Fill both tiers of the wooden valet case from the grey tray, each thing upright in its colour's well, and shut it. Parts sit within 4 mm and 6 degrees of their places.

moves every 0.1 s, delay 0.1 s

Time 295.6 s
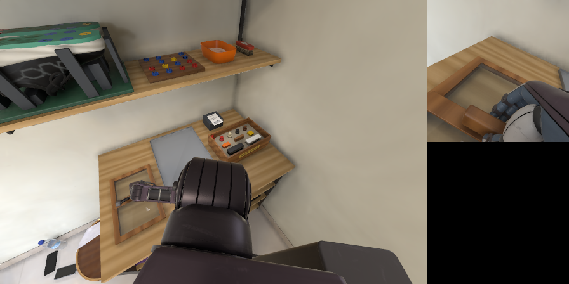C549 R399681319470594483450500587014t513526604i520551606m505554605r492534554l482533549e490626296 E417549

Rr500500498
Rr500500498l501500498
Ri497486495m499492497r500500498
hold
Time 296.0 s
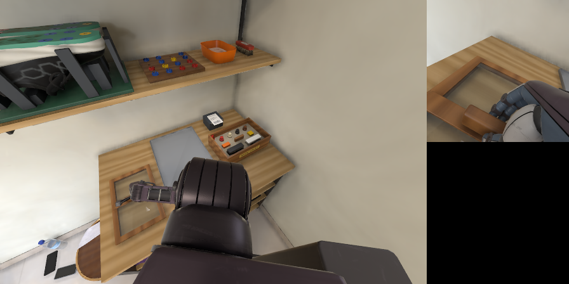C549 R399681318470594483450500587013t513526604i521551605m506551605r492534551l483533546e490626296 E417549

R500494499r500500498l500500498
R500484499
R500473499e506497510
R500466499t504524491r500501499l500501499
R502462500
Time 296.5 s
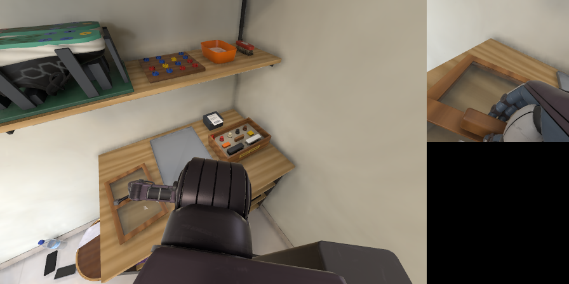C549 R400676318470594483450500587013t510526604i521550605m506552605r492533549l482533544e492625297 E417549

R502461500t507523491m499490495
R506463503
R511468506t507523490r499501499l500501499
R519472511500503500500
